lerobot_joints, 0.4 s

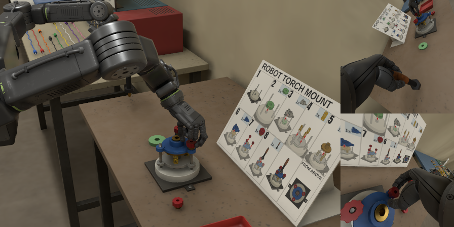R joints 114 14 -130 96 79 -74 126, 556 -100 123, -1 1 -100, 72 -70 -1, 31, tips 12 12 104, 20 54 106, 6 57 105, -9 34 55, -18 33 50. L joints 102 87 -99 109 104 -58 -21, 462 361 190, 0 0 -100, -76 65 0, 15, tips 13 -24 105, 18 -53 106, 3 -50 105, -10 -45 102, -23 -46 92. Torso joints 706. Base. Camera 260 -1041 715, 22 86 -46, 97 -25 -2
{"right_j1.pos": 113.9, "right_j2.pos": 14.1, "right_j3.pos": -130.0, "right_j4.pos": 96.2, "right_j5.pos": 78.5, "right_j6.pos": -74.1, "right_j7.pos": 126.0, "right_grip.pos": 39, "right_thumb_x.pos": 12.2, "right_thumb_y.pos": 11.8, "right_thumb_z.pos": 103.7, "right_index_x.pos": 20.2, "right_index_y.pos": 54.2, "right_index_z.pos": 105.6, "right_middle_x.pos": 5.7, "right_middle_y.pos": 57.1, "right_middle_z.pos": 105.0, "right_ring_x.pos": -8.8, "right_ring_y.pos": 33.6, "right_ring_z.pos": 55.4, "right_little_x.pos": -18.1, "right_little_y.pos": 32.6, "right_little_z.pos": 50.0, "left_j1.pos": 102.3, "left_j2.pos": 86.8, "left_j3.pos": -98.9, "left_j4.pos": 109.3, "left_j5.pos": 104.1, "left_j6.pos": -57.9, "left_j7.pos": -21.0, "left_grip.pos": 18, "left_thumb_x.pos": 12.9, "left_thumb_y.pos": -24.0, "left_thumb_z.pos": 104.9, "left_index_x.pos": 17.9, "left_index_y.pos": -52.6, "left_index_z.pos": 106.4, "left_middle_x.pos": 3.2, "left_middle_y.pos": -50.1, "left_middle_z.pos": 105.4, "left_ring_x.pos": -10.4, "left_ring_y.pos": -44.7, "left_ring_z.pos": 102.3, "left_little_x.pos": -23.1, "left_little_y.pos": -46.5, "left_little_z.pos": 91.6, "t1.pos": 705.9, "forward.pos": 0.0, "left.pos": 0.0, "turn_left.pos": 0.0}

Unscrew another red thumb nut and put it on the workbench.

{"right_j1.pos": 113.3, "right_j2.pos": 13.4, "right_j3.pos": -130.7, "right_j4.pos": 96.4, "right_j5.pos": 77.5, "right_j6.pos": -74.1, "right_j7.pos": 127.0, "right_grip.pos": 6, "right_thumb_x.pos": 15.3, "right_thumb_y.pos": 43.6, "right_thumb_z.pos": 94.8, "right_index_x.pos": 18.1, "right_index_y.pos": 41.4, "right_index_z.pos": 100.1, "right_middle_x.pos": 4.5, "right_middle_y.pos": 43.2, "right_middle_z.pos": 98.8, "right_ring_x.pos": -8.8, "right_ring_y.pos": 33.6, "right_ring_z.pos": 51.9, "right_little_x.pos": -17.0, "right_little_y.pos": 33.1, "right_little_z.pos": 46.5, "left_j1.pos": 102.4, "left_j2.pos": 86.8, "left_j3.pos": -98.8, "left_j4.pos": 109.3, "left_j5.pos": 104.1, "left_j6.pos": -58.1, "left_j7.pos": -20.9, "left_grip.pos": 0, "left_thumb_x.pos": 15.3, "left_thumb_y.pos": -39.1, "left_thumb_z.pos": 100.8, "left_index_x.pos": 17.2, "left_index_y.pos": -38.8, "left_index_z.pos": 101.5, "left_middle_x.pos": 3.8, "left_middle_y.pos": -49.2, "left_middle_z.pos": 104.8, "left_ring_x.pos": -10.4, "left_ring_y.pos": -44.6, "left_ring_z.pos": 102.3, "left_little_x.pos": -23.0, "left_little_y.pos": -46.5, "left_little_z.pos": 91.6, "t1.pos": 705.4, "forward.pos": 0.0, "left.pos": -0.1, "turn_left.pos": 0.0}
